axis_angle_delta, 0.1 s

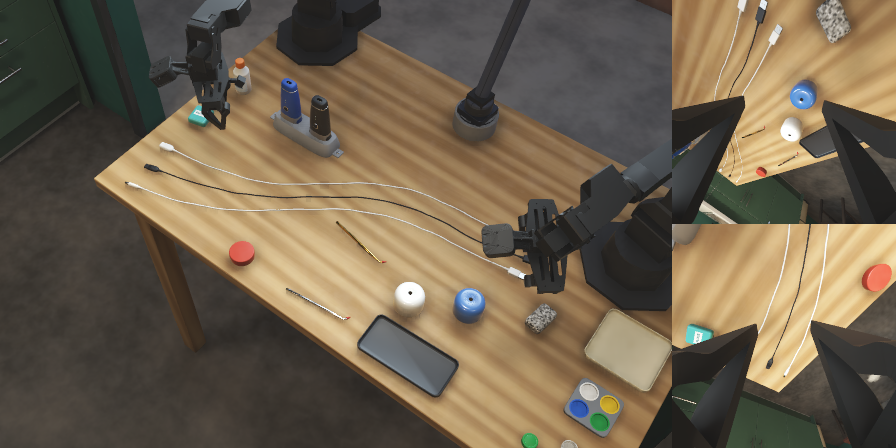R 502 -271 185, 5 10 -99, 63 77 11, 45. L 336 358 199, -13 -31 -94, 63 70 -32, 66. Camera 1030 617 1257, -39 -41 -82, -73 69 0

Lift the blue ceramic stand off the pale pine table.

right position: 0.7 5.2 -0.8; rotation: 0.26 0.05 -0.96 8.7; gripper: 4.4
left position: -0.1 -1.1 -1.5; rotation: -0.66 -0.18 -0.73 11.3
